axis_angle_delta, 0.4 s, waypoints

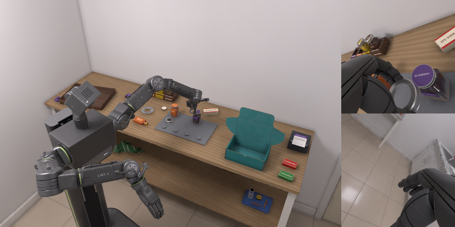R 575 -66 312, 0 0 -100, 100 0 0, 81, tips 13 -10 103, 18 89 104, 3 90 105, -11 90 102, -24 88 86. L 160 788 141, 1 0 -100, 80 -60 1, 47, tips 13 -7 105, 20 -66 105, 5 -66 105, -8 -34 49, -18 -34 44. Base. Camera 1141 -597 1348, -53 61 -59, 77 64 -2

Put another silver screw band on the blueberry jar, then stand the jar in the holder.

right position: 0.0 0.1 0.0; rotation: -0.61 -0.79 -0.01 0.1
left position: 0.0 4.8 0.0; rotation: -0.01 0.03 -1.00 14.8; gripper: 3.2; thumb: 0.0 -1.6 -0.2; index: -0.1 0.8 -0.1; middle: 0.0 0.8 -0.2; ring: 0.0 -0.1 -0.2; little: 0.0 -0.1 -0.1
base: 0.0 0.0 0.0
